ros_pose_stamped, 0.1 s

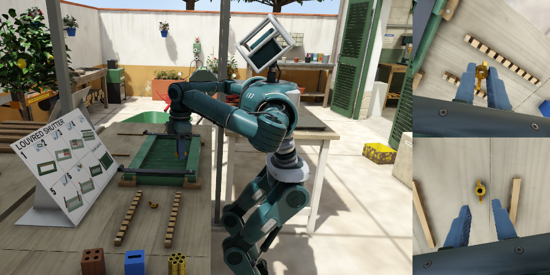R 453 -397 60, 0 0 -100, -98 -21 0, 31. L 376 381 186, 0 0 -100, -35 94 0, 17. Base. Camera 273 1274 569, 2 -94 -34, -100 -3 3
right_pose: {position: {x: 0.4527, y: -0.3966, z: 0.0603}, orientation: {x: -0.778, y: 0.628, z: -0.001, w: 0.001}}
right_gripper: {position: 0.0305}
left_pose: {position: {x: 0.3760, y: 0.3807, z: 0.1860}, orientation: {x: -0.179, y: 0.984, z: 0.002, w: 0.000}}
left_gripper: {position: 0.0165}
base: {forward: 0.0000, left: 0.0000, turn_left: 0.000}

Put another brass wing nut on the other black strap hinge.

right_pose: {position: {x: 0.4539, y: -0.4016, z: 0.0486}, orientation: {x: -0.758, y: 0.653, z: -0.001, w: 0.001}}
left_pose: {position: {x: 0.3760, y: 0.3806, z: 0.1861}, orientation: {x: -0.179, y: 0.984, z: 0.002, w: 0.000}}
left_gripper: {position: 0.0000}
base: {forward: 0.0000, left: -0.0001, turn_left: 0.000}
